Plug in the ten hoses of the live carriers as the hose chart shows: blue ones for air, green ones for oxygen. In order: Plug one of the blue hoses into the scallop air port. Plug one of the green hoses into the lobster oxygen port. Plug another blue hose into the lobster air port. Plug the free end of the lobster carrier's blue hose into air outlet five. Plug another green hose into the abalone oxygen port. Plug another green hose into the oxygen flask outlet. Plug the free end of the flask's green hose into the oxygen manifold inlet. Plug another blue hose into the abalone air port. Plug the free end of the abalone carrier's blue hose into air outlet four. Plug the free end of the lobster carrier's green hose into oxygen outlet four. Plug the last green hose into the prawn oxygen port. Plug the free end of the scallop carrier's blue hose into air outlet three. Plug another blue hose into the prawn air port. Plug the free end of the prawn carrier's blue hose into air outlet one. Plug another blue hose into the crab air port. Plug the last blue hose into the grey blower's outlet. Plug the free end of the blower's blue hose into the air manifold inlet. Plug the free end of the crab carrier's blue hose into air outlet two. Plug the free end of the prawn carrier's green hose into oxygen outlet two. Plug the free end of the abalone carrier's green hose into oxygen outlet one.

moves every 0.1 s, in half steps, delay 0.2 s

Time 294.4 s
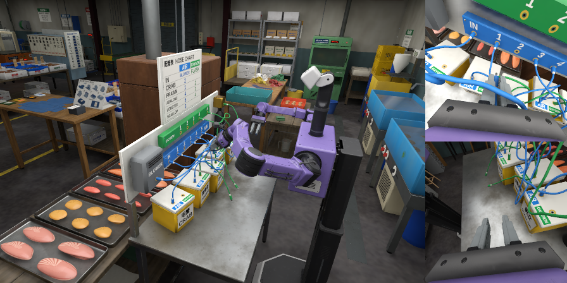C526 R576678660465564432411500546028e672644664 L496655555428566522522492597012e537617459

L432546562493516505500e479536554
L444538544
L465524525499504503500
hold
hold
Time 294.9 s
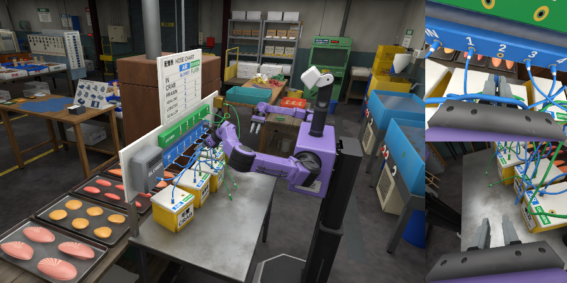C526 R576677660465564432411500546028e673644664 L483664571429565528536500593012e532623472

hold
hold
hold
hold
hold
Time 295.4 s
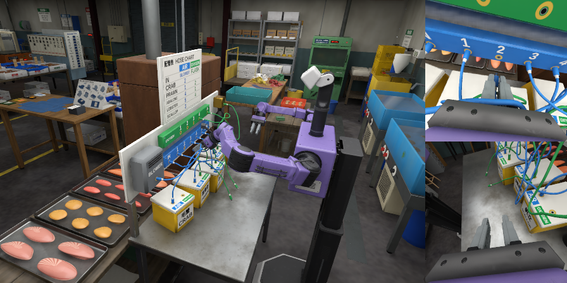C526 R576677660465564432411500546028e673644664 L480665572429565528537500593012e531624473

L485500506501500504500
L468502513502500506500
L450502520502500510500
L443502525503500512500
L449500523e494516524
L462500517
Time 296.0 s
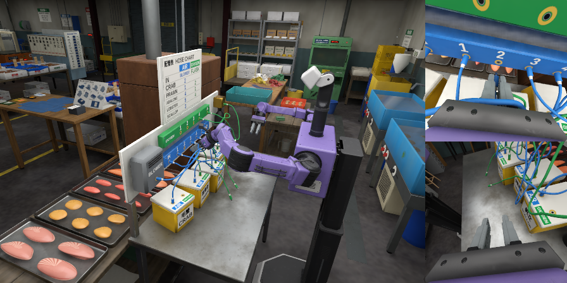C526 R576677660465564432411500546028e672644664 L475666574427562529537500593012e531624475

L474502510
L481500507
hold
hold
L490502502
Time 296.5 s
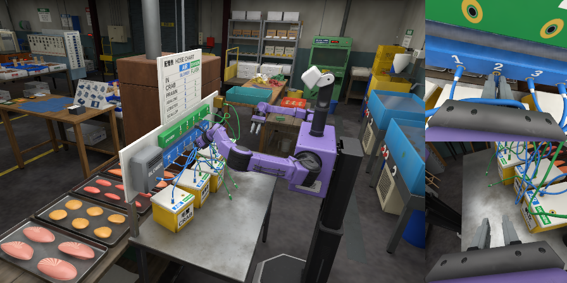C526 R576677660465564432411499546028e673644664 L469666577425560530537500593012e530627479

hold
hold
L481504506
L471504509
L470504510
